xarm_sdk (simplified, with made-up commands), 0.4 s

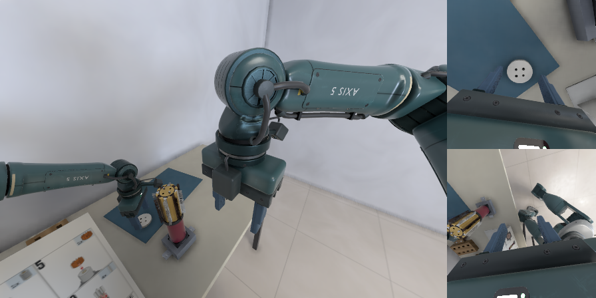R 287 -63 304, 0 1 -100, -71 -70 -1, 64. L 522 232 40, 0 -1 -100, -100 2 0, 76. Base. Head -9 29. Camera 119 -14 530, 86 -13 -49, -15 -99 0
right.set_servo_cartesian([287.1, -63.1, 303.6, -179.7, 0.3, -45.3])
right.set_gripper_position(491)
left.set_servo_cartesian([521.8, 231.8, 40.3, 179.9, -0.4, -91.1])
left.set_gripper_position(584)
base.move(0.0, 0.0, 0.0)
head.move(-8.7, 29.5)

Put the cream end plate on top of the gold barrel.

left.set_servo_cartesian([524.9, 234.4, 22.6, 179.9, -0.4, -91.2])
base.move(0.2, 0.0, 0.0)
